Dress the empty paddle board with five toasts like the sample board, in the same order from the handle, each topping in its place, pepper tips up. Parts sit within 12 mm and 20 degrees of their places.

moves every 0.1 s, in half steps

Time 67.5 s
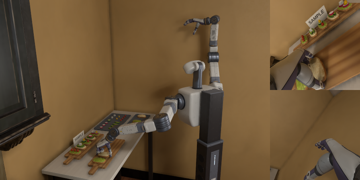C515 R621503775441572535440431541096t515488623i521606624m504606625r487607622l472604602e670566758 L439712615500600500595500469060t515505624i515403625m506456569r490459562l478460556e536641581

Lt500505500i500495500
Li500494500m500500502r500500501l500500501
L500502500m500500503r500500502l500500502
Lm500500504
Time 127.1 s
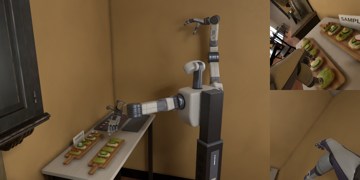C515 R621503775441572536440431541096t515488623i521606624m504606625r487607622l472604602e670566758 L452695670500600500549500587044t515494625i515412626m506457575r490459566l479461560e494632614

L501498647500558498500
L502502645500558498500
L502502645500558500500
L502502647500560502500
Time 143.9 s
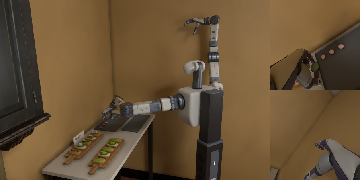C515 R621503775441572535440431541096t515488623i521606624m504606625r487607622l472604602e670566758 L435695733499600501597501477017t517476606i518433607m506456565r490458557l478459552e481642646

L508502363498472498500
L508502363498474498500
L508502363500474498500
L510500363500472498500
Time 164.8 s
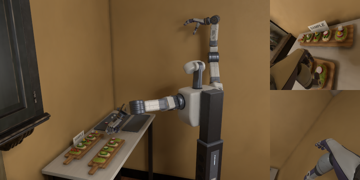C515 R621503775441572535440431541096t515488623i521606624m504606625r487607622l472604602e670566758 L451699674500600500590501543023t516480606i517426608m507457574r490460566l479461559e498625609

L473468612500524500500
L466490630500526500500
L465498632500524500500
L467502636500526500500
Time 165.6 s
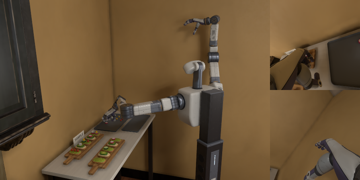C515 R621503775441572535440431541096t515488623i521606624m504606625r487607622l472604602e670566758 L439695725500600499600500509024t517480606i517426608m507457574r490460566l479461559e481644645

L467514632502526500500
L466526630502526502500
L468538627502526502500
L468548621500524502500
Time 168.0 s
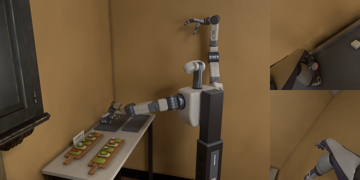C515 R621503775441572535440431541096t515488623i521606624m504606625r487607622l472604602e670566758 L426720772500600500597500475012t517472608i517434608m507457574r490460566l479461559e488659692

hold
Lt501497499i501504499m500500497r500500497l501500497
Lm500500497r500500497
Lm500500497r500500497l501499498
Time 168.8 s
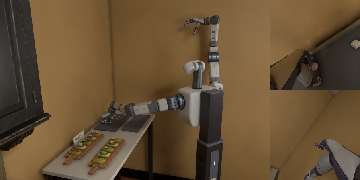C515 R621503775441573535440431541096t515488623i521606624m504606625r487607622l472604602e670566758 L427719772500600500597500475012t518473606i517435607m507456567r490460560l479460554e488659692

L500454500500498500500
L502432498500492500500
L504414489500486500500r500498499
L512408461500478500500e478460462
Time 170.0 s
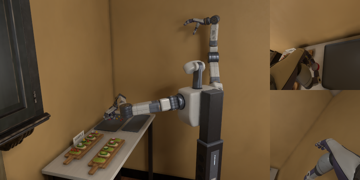C515 R621503775441572535440431541096t515488623i521606624m504606625r487607622l472604602e670566758 L440695732499600500597501523013t518473606i518435608m507455564r490458557l478459552e480646653

L542502370500464498500
L542502372498464498500
L542502370498464498500
L542506372500464498500
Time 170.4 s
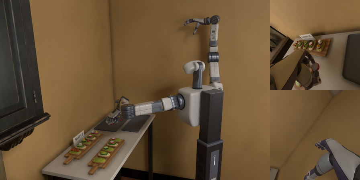C515 R621503775441572535440431541096t515488623i521606624m504606625r487607622l472604602e670566758 L449695703499600500587501549013t518473606i518435608m507455564r490458557l478459552e484640633

L542510372500464498500
L541522377500464498500
L539532383500466498500e542464428
L531536404500470498500e534472450
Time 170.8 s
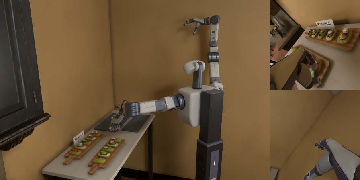C515 R621503775441572535440431541096t515488623i521606624m504606625r487607622l472604602e670566758 L456698681499600500575501567013t518473606i518435608m507455564r490458557l478459552e492630617

L523532428500478498500e527478464
L513520456498486498500
hold
hold
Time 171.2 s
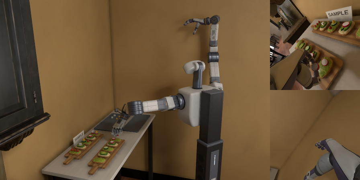C515 R621503775441572535440431541096t515488623i521606624m504606625r487607622l472604602e670566758 L460703668500600500565500576013t518473606i518435608m507455564r490458557l478459552e496627612

L500502500500500500500
hold
L500500500
L500506500
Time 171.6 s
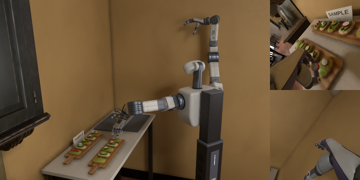C515 R621503775441572535440431541096t515488623i521606624m504606625r487607622l472604602e670566758 L460703668500600500565500576013t518473606i518435608m507455564r490458557l478459552e496627612

L502522500
L503534497
L503536497
L502530498
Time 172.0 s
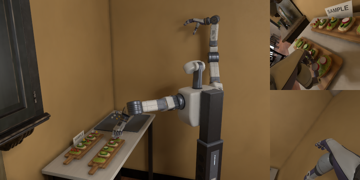C515 R621503775441573535440431541096t515488623i521606624m504606625r487607622l472604602e670566758 L461708668500600500565500576013t518473606i518435608m507455564r490458557l478459552e495628613

L502524500
L500514500t499499500i500503499
L500506500t501500500i500501500
Lt500502500i500498500
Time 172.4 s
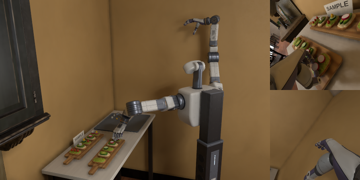C515 R621503775441572535440431541096t515488623i521606624m504606625r487607622l472604602e670566758 L461712668500600500565500576013t517473607i517435608m507455564r490458557l478459552e494628614

Lt500505500i500496500
Lt499506501i500493499m500501502r500500502l500500502
Lt499504500i499494499m500501505r500500503l501502503
Lt499500500i499497500m500500506r500501504l501502503
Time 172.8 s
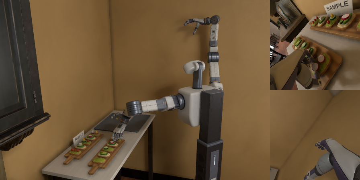C515 R621503775441572535440431541096t515488623i521606624m504606625r487607622l472604602e670566758 L461712668500600500565500576022t517480607i517428608m507456567r490458559l479460554e494628614

Lm500500506r500500504l501502503
L500496500m500500505l500500502
L500488500i500501500r500500502l500500502
L500476500r500500502
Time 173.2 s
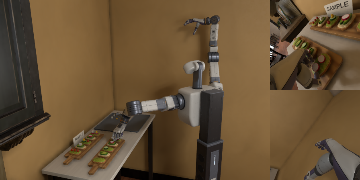C515 R621503775441572535440431541096t515488623i521606624m504606625r487607622l472604602e670566758 L461711668500600500565500576021t516478607i517428608m507457574r490458563l479461557e494628614

L500464500l500500502
L500444502500504500500t500499499i500502499r500501502
L501418504500510500500t500496499i500504499m500500498r500501500l500499500
L503402522500520500500t500499500i500501500m499500500r500501501l500499501
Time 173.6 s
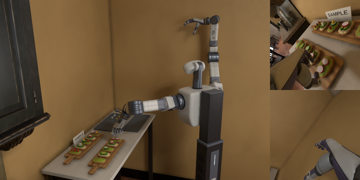C515 R621503775441573535440431541096t515488623i521606624m504606625r487607622l472604602e670566758 L461702668500600500566500575019t516477606i517429607m507456574r490459565l479461559e497626611

L510400555500528500500t500497499i500503499m500500499r500500499l500499499
L516424593500534498500t500501500i500501500m500500501r500500501l500500501
L520460623500536498500t500498499i500503499m500500499r500500499l500500499
L521488639500536500500t501500500i500501500m500500501r500500501l501500501
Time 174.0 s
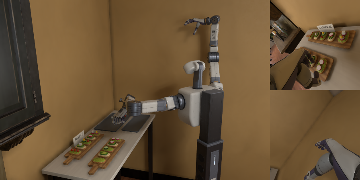C515 R621503775441572536440431541096t515488623i521606624m504606625r487607622l472604602e670566758 L463685681500600500579500561016t516475606i517432607m506456573r490459565l478461559e492630617

L522500644500536500500t501497500i501503500m500500499r500500499l501500499
L524502642500536500500t501500501i500499501m500500501r500500501l500500501
L526500640500536500500t500501501m500500501e461552617
L526500640502536500500e472540620
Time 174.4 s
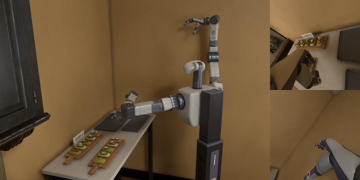C515 R621503775441573535440431541096t515488623i521606624m504606625r487607622l472604602e670566758 L468684709500600499592500539014t518474606i518433607m506457573r490459565l479461559e482642640

L524500642502536500500
L524502640500536500500
L524500640500536502500
L524500640502536502500
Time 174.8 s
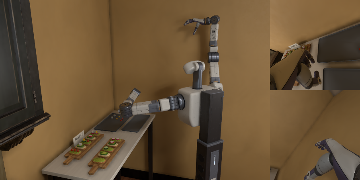C515 R621503775441573535440431541096t515488623i521606624m504606625r487607622l472604602e670566758 L473684741500600499599500512016t517475607i517432608m506457574r490459566l478461560e480648664

L523500636502536500500
L522500624502532500500
L518502603502526502500e516498574
L511502571502518502500
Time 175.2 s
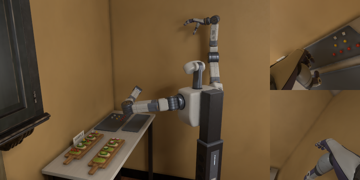C515 R621503775441573535440431541096t515488623i521606624m504606625r487607622l472604602e670566758 L477684764501600499600499492016t517475607i517432608m506457574r490459566l478461560e483650684

L505500532
L499500506
hold
hold
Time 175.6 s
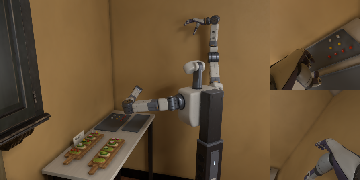C515 R621503775441572535440431541096t515488623i521606624m504606625r487607622l472604602e670566758 L478684770500600500599500486016t517475607i517432608m506457574r490459566l478461560e484650687

hold
hold
B503503498
B512511493
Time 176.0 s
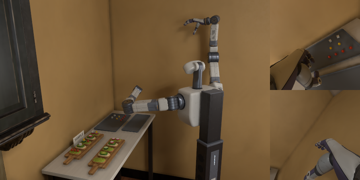C515 R621503775441572536440431541096t515488623i521606624m504606625r487607622l472604602e670566758 L478684771500600500599500486016t517475607i517432608m506457574r490459566l478461560e483650687

B523522487
B529529484
B528529484
B520522488
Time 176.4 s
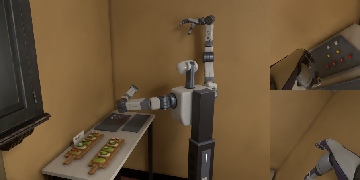C515 R609503781443573538442431543096t515488623i521606624m504606625r487607622l472604602e659566761 L467685782500600500598500482016t517475607i517432608m506457574r490459566l478461560e469650698

hold
hold
hold
hold
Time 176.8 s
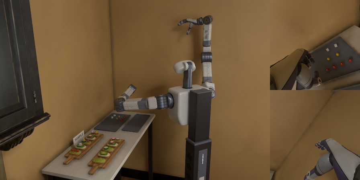C515 R609503781443572539442431544096t515488623i521606624m504606625r487607622l472604602e657566761 L466684784500600500598500481016t517475607i517432608m506457574r490459566l478461560e467650700

hold
hold
hold
hold
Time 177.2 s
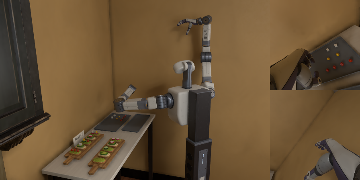C515 R607503782443573538442431544096t515488623i521606624m504606625r487607622l472604602e657566762 L465685784500600500598500481016t517475607i517432608m506457574r490459566l478461560e467650700

hold
hold
hold
L479502515
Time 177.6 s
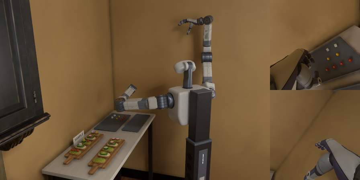C515 R609503781443572539442431544096t515488623i521606624m504606625r487607622l472604602e657566762 L466684784500600500598500481016t517475607i517432608m506457574r490459566l478461560e467650700

L458502531
L437508550
L425520561
L420544564
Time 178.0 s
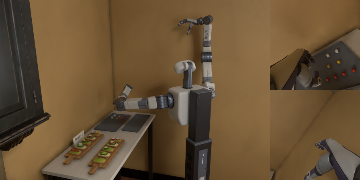C515 R609503781443572539442431544096t515488623i521606624m504606625r487607622l472604602e657566762 L455686793500600500598500481016t517475607i517432608m506457574r490459566l478461560e469650706

L423568559
L435586549
L449592537e527524539
L463584528
